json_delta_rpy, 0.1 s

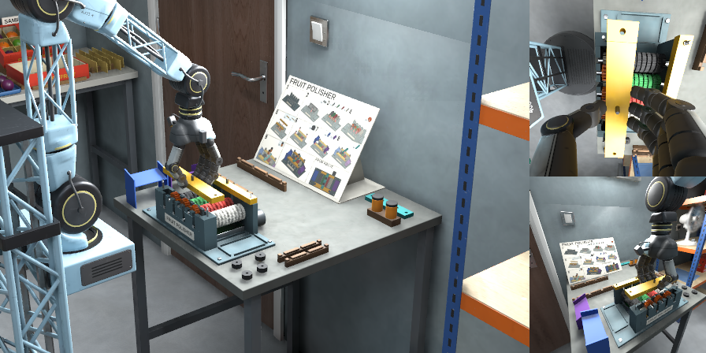R 430 2 162, 0 0 -100, 100 -3 0, 34, tips 0 -30 175, 30 28 178, 0 28 178, -30 27 178. Base. Camera -761 -1801 1104, 57 72 -40, 78 -62 0

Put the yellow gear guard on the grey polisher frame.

{"arm": {"position": {"x": -6.1, "y": 0.4, "z": -1.3}, "grip": 0.13}}
